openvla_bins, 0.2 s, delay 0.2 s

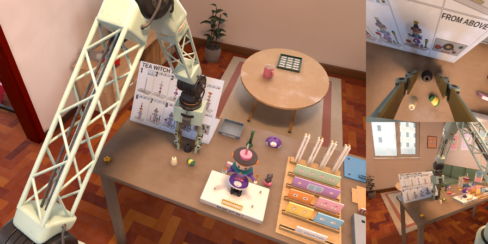R 22 106 1285, -3 75 66, 96 21 -19, 66. Camera 956, 3 -75 -66

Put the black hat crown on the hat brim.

128 128 128 128 128 128 48
